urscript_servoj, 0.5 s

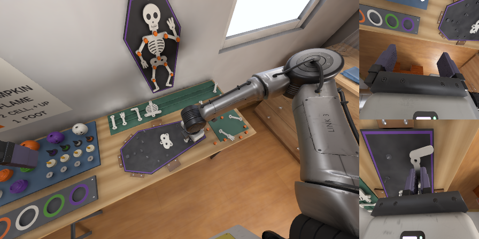R joints 102 35 -120 124 84 -69 162, 405 -144 53, 1 -7 -100, -96 -27 0, 10. L joints 112 68 -82 124 113 -108 65, 372 319 319, 0 0 -100, 9 -100 0, 94. Torso joints 234. Camera 222 -21 586, 46 -16 -87, -32 -95 0
servoj([1.7753, 0.6077, -2.0915, 2.1639, 1.4668, -1.2103, 2.8356]) # right
rq_move(228) # right
servoj([1.9472, 1.1875, -1.4262, 2.1621, 1.9777, -1.8886, 1.1424]) # left
rq_move(0) # left
set_torso([0.234])

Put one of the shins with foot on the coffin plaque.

servoj([1.7497, 0.5994, -2.1022, 2.1452, 1.4538, -1.2066, 2.8307]) # right
rq_move(255) # right
